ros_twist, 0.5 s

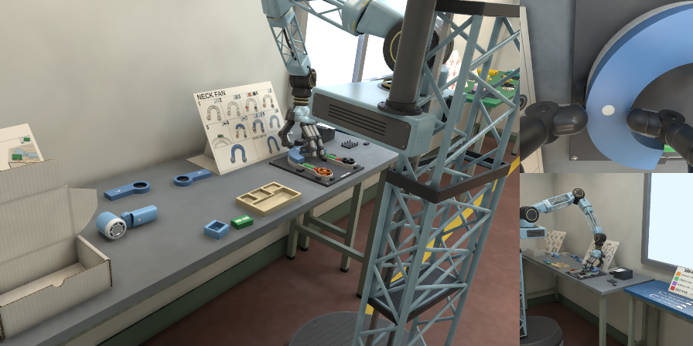R 595 -136 42, -15 12 -98, -95 -29 11, 33, tips 0 -28 156, 30 95 176, 0 28 159, -30 95 176. Base. Camera -572 961 626, 72 -57 -40, -59 -80 7

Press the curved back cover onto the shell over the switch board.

twist: {linear: {x: 0.000, y: -0.001, z: 0.023}, angular: {x: 0.00, y: 0.00, z: 0.00}}
gripper: {position: 0.034}
thumb: {thumb_x: 0.000, thumb_y: -0.032, thumb_z: 0.011}
index: {index_x: 0.000, index_y: 0.000, index_z: 0.000}
middle: {middle_x: 0.000, middle_y: 0.051, middle_z: 0.026}
ring: {ring_x: 0.000, ring_y: 0.000, ring_z: 0.001}
cmd_vel: {linear: {x: 0.000, y: 0.000}, angular: {z: 0.000}}
